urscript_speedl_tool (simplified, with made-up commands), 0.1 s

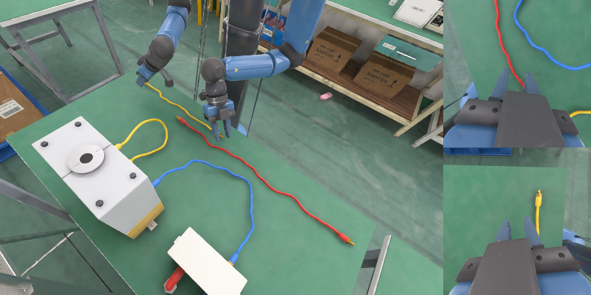R -279 576 688, -53 81 24, 41 0 91, 30. L 53 580 426, 21 88 -44, -90 0 -44, 34. Base. Camera 663, 7 84 54, 100 -8 0

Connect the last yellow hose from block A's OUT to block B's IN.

right: speedl(in_tool([0.088, 0.138, 0.145, -0.37, 0.15, 0.53]), a=5)
right: rq_move(174)
left: speedl(in_tool([-0.158, -0.041, -0.038, 0.26, 0.03, -0.45]), a=5)
left: rq_move(163)
set_base([0.000, 0.000, 0.00])
